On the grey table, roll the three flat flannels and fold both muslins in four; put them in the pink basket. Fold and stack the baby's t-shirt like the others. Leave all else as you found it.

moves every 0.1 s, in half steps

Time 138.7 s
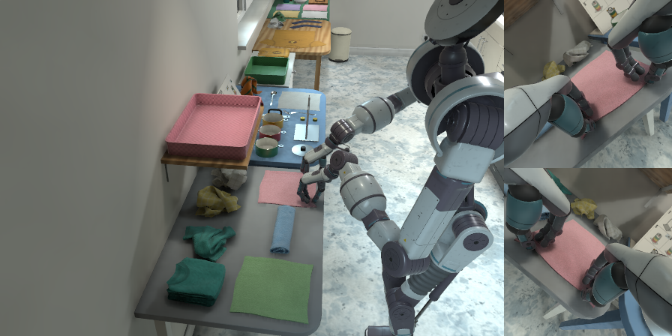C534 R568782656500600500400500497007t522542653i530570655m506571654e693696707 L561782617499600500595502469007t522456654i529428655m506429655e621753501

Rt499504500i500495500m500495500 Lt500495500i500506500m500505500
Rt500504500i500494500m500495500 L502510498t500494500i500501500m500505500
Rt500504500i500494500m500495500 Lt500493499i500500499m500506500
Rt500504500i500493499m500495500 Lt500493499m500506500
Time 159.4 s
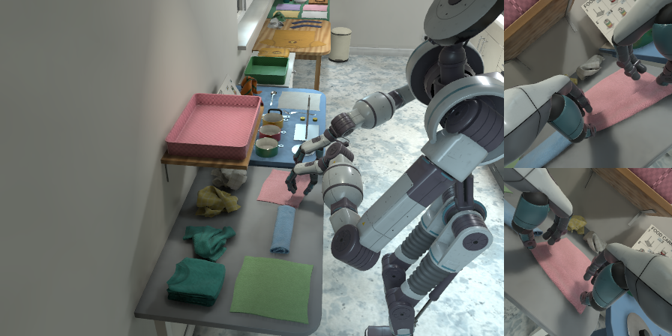C534 R560770656486599502401486496028t521534653i530582655m506582654e693693708 L549770617486599502594514469028t521466653i530418655m506418655e578733492

hold
hold
L500500500
L500498500
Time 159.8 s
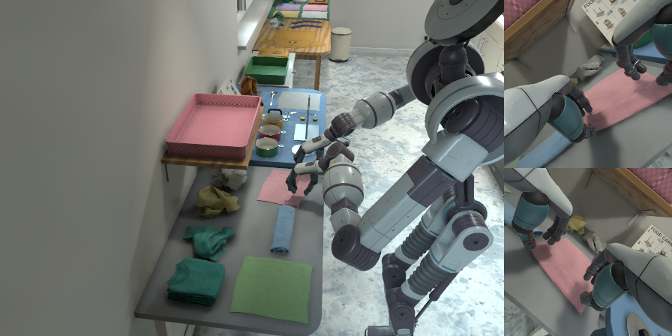C534 R560769656486599502401486496028t521534653i530582655m506582654e693693708 L549770617485599502594514469028t521466653i530418655m506418655e578733492

hold
hold
hold
R488510503499508492500t500504500i500496500m500497500 L486510507497508492500t500496500i500505500m500504500
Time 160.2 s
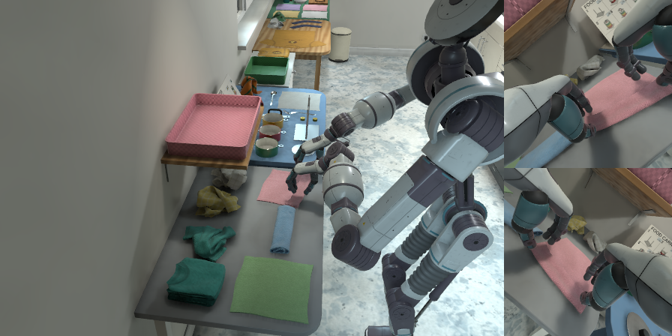C534 R560770656486599502401486497027t521534653i530582655m506582654e693693708 L550770617486599502594514469028t521466653i530418655m506418655e578733492

R474520504497516484500t500505500i500495500m500495500 L471520516495516484500t500494500i500506500m500505500
R466526502495520480500t500505500i500494500m500495500 L459526519495518480500m500505500
R466526504495520480500i500498500m500499500 L459526519497520480500t500496499i500503499m500502499
R468526504495520482500t501511497i500492497m500497498 L463526519497520480500t501490497i500508497m500504498e466476504
